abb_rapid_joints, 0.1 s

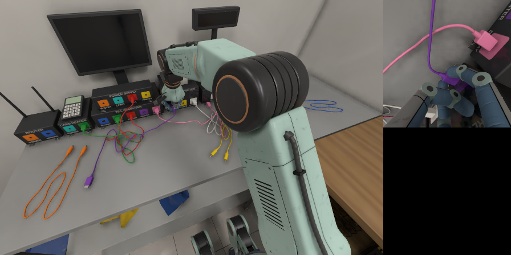R joints -8 23 72 -5 59 8, 627 67 42, 22 -1 -98, 98 2 22, 22, tips 0 29 102, 14 0 146, -14 0 145. Torso joints 48. Base. Head -21 47. Camera 90 182 490, 64 -24 -73, -35 -94 0
MoveAbsJ [-7.6,23.5,71.7,-4.8,58.8,8.3], vmax, fine, tool0;
g_MoveTo 21.6;
Set_thumb [0.0,28.5,102.1];
Set_index [14.2,0.4,145.6];
Set_middle [-13.7,-0.3,145.3];
Set_torso [48.4];
Set_base [0.0,0.0,0.0];
Set_head [-20.6,47.0];

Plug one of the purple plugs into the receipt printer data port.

MoveAbsJ [-7.6,23.7,71.4,-4.8,57.8,8.3], vmax, fine, tool0;
g_MoveTo 6.3;
Set_thumb [0.0,28.4,103.1];
Set_index [-10.8,-2.5,132.7];
Set_middle [10.4,-2.3,133.0];
